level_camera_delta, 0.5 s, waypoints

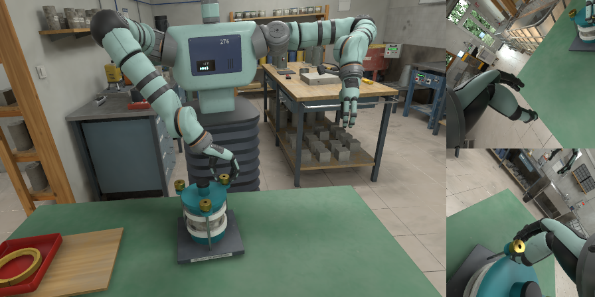R -23 401 671, 0 100 0, 100 0 -3, 21, tips 10 21 104, 21 54 105, 6 57 106. L 329 272 736, 0 100 0, 18 0 98, 56, tips 13 -5 105, 21 -73 106, 6 -73 105. Base. Camera 574, -3 42 91, 100 7 0

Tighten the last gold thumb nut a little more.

R501500499500610500485t509521494i498492497m498487495 L500500500500500500501t500500500i500500500m500500500
